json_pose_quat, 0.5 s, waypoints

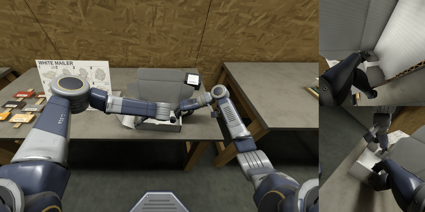R 519 -124 48, 2 20 -98, 9 97 21, 4, tips 16 44 122, 22 63 124, 6 63 124, -11 43 57, -22 42 51. L 507 113 53, -8 62 -78, -100 -7 5, 96, tips 0 6 121, 28 -122 115, -2 -120 118, -14 -117 116, -28 -114 95. Base. Head 0 48. Camera 113 -1 595, 67 0 -74, 0 -100 0
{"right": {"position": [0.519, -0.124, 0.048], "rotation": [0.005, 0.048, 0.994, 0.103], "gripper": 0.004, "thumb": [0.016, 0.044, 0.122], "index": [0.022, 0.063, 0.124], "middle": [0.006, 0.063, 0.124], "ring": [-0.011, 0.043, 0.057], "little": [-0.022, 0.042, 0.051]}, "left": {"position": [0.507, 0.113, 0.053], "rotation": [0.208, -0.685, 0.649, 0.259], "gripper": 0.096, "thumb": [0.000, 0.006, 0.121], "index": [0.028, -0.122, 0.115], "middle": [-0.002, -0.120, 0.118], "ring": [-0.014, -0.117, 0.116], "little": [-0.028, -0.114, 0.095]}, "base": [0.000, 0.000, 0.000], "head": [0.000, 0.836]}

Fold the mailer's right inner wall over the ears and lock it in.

{"right": {"position": [0.530, -0.127, 0.048], "rotation": [-0.003, 0.013, 0.994, 0.105], "gripper": 0.000, "thumb": [0.018, 0.067, 0.110], "index": [0.022, 0.055, 0.121], "middle": [0.006, 0.055, 0.120], "ring": [-0.011, 0.043, 0.056], "little": [-0.021, 0.042, 0.051]}, "left": {"position": [0.499, 0.107, 0.051], "rotation": [0.185, -0.711, 0.628, 0.258], "thumb": [0.002, 0.005, 0.121], "index": [0.023, -0.118, 0.117], "middle": [0.002, -0.120, 0.119], "ring": [-0.013, -0.118, 0.115], "little": [-0.028, -0.115, 0.095]}}
